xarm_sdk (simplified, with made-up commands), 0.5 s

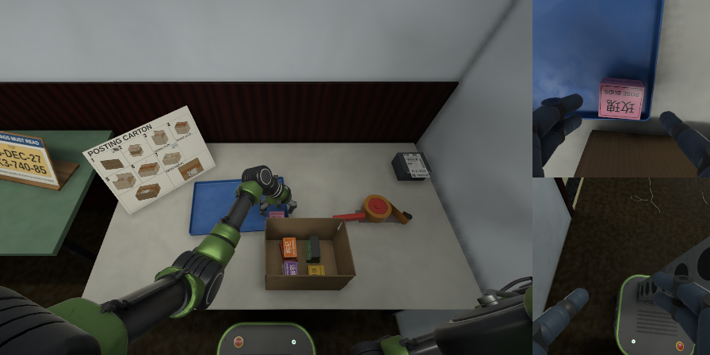R -36 -286 115, -59 2 -81, -19 97 15, 67, tips 0 -43 145, 12 41 146, -12 41 147. L 556 -43 88, 0 0 -100, 1 -100 0, 81, tips 0 49 145, 12 -48 146, -12 -49 146. Base. Head 0 55. Camera 105 -2 959, 57 0 -82, 0 -100 0
right.set_servo_cartesian([-36.4, -285.9, 114.8, 169.4, -34.4, -163.2])
right.set_gripper_position(455)
right.move_thumb(0.0, -43.3, 145.3)
right.move_index(11.5, 41.2, 146.2)
right.move_middle(-11.5, 41.4, 146.7)
left.set_servo_cartesian([555.6, -43.2, 88.2, 179.9, -0.2, 0.8])
left.set_gripper_position(543)
left.move_thumb(0.0, 49.4, 145.4)
left.move_index(11.5, -47.7, 146.3)
left.move_middle(-11.5, -49.0, 146.5)
base.move(0.0, 0.0, 0.0)
head.move(0.1, 55.0)

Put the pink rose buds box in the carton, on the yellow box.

right.set_servo_cartesian([-35.9, -286.0, 114.8, 169.4, -34.5, -163.2])
right.set_gripper_position(461)
right.move_thumb(0.0, -43.4, 145.2)
right.move_index(11.5, 41.5, 146.2)
right.move_middle(-11.5, 41.7, 146.7)
left.set_servo_cartesian([560.0, -43.2, 35.9, 179.9, -0.3, 0.8])
left.set_gripper_position(429)
left.move_thumb(0.0, 40.2, 145.4)
left.move_index(11.5, -38.7, 146.3)
left.move_middle(-11.5, -39.9, 146.5)
base.move(-0.1, -0.1, 0.0)
